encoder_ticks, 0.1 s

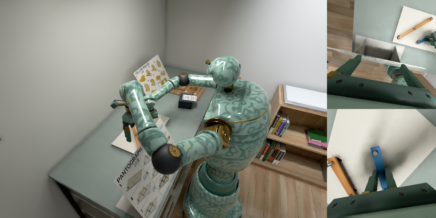R joints 96 2 -103 67 -116 91 85, 537 19 45, 0 0 -100, -72 -70 0, 21. L joints 153 63 -117 108 164 -130 89, 417 343 345, 0 0 -100, 0 -100 0, 110. Torso joints 275. Base. Camera 64 817 937, 33 -71 -63, -91 -42 1
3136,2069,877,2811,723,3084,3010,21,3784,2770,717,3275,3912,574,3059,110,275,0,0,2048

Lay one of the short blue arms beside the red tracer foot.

3134,2068,877,2808,726,3084,3006,0,3784,2770,718,3275,3912,574,3059,110,274,0,0,2048
